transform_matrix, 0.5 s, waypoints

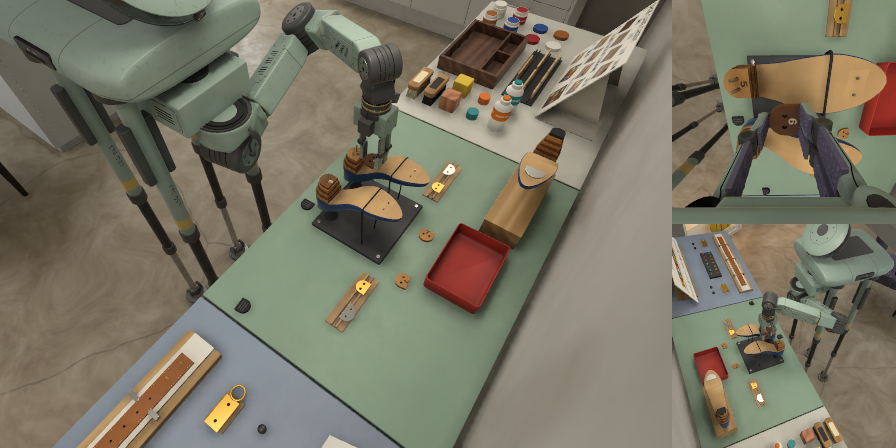R 512 182 1008, 1 0 -100, 100 -1 1, 36. Base. Camera 856 -452 1732, -34 47 -82, 82 58 0
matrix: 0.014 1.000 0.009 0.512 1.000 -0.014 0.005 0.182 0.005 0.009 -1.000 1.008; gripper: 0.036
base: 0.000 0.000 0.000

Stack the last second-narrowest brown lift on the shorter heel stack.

matrix: 0.003 1.000 -0.002 0.440 1.000 -0.003 0.004 0.220 0.004 -0.002 -1.000 0.997; gripper: 0.028
